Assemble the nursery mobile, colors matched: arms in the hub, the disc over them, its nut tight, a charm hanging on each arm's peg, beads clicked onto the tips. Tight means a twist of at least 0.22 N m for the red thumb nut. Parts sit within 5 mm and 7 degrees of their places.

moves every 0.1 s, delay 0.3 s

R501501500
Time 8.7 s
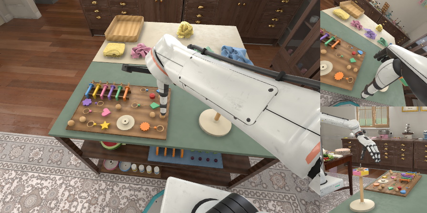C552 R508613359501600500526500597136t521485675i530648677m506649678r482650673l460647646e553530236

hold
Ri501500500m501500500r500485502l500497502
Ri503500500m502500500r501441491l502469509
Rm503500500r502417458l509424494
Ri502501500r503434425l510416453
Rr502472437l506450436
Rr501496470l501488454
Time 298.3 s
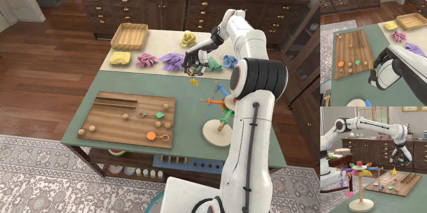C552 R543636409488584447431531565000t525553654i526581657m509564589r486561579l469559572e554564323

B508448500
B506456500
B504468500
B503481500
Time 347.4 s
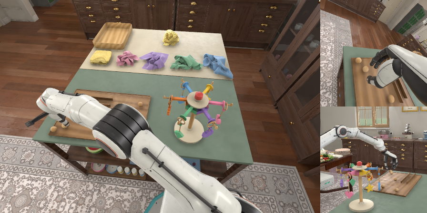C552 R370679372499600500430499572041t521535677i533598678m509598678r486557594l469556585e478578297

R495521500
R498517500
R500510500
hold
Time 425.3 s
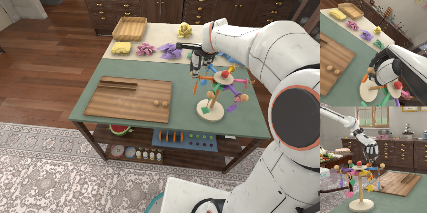C552 R544626407500600500515500599018t522547676i534590678m508583677r486558583l470558575e544531274

R500507499t502526491i497486496m500489496l500500499
R500509499t503530489i497484495m500488495r500502499
R500511498t503533487i497482494m499486494
R500511498
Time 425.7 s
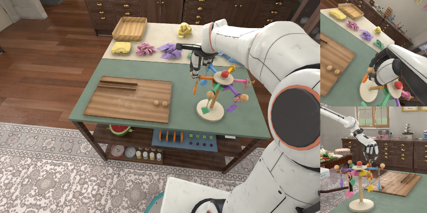C552 R544626407500600500515500599018t522547676i534589677m508583676r486559580l469559573e544531274

Rt503532487i497483494
R501511498
hold
hold
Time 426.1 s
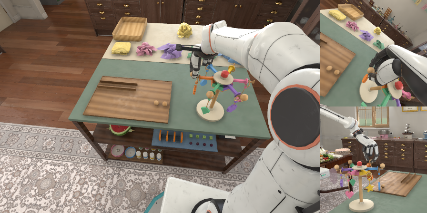C552 R544627407500600501515499599017t521548676i534589678m508583676r486561579l469559572e544531274

hold
R501506498t502525491i498486496m501490496
R501502498t502518494i499490497m501494497r500501499
R500498498t501512497i499493498m501496499
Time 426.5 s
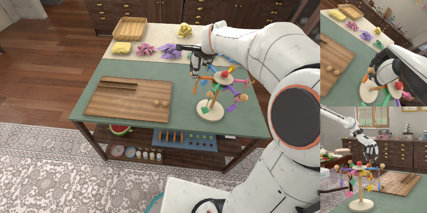C552 R544627407500600501515499599017t521548675i533589677m508583676r486561579l469559572e544531274

R500495498t500509497i499494498m500498499
R500493498t500507498i499495499m500499500
R500491499t500506499i499496499
R499491499t501504499
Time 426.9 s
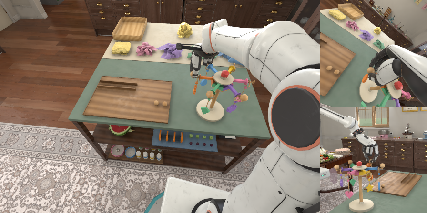C552 R544626407500600500515500599018t521547676i534590678m509584677r486562579l469559572e544531274

R500492499t501501500i500499500m500501500r499500500
R501496499t500495502i501501501m500504501r500495515l502496513
Rt500495502
Rr500498511
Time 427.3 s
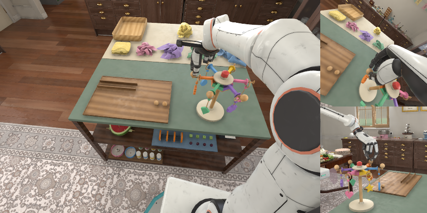C552 R544622406500600500515500599012t521551675i533586677m509583677r486562579l469559572e544530273

Rl500500502
hold
hold
hold
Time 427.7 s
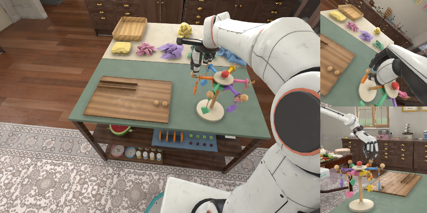C552 R544621406500600500515500599019t521547677i534587678m509586678r486557593l470555584e544530273

hold
R500488499t500495500i500505500m500505500
R496476499500501500500t500489500i500511500m500511500
R482480500500502500500
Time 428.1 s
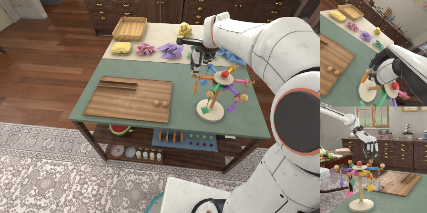C552 R544621406500600500515500599019t521546677i534587678m509587678r486557594l470555585e544530273

R467497502499504499500
R459520504499505499500
R459537505499506499500
R463547504499506499500
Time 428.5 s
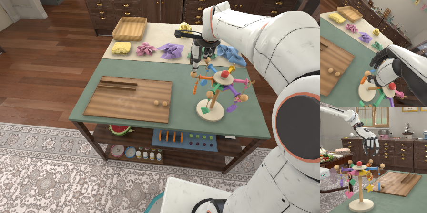C552 R541614407500600500517500599038t521537677i534597678m509596678r486557594l470555585e543530271

R467550502499506500500
R469552498499507500500
R471552495500509500500
R472551491501510501500
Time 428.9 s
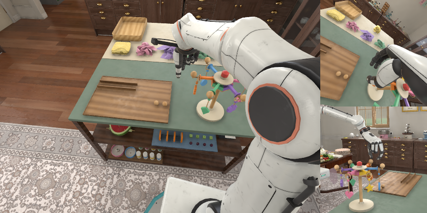C552 R524627409502600498526501597041t521536677i534598678m509598678r486557594l470555585e538532280

R472552488501510501500
R472550489502510501500
R474549492502509501500
R480544496502506500500
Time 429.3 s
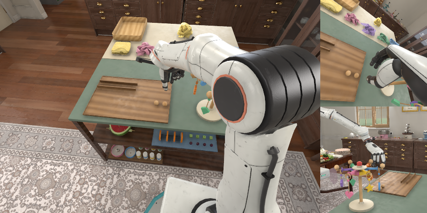C552 R510650408501600497538502592041t521536677i534598678m509598678r486557594l470555585e531537290

R487537501501503500500
R492527503501502501500
R497519503
R499509501
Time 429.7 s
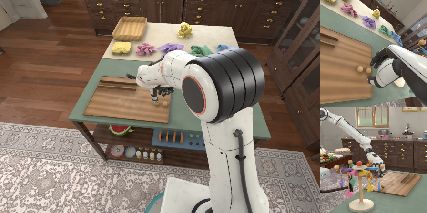C552 R499671405500600499549501587041t521535677i534598678m509598678r486557594l470555585e522544299

hold
hold
hold
hold
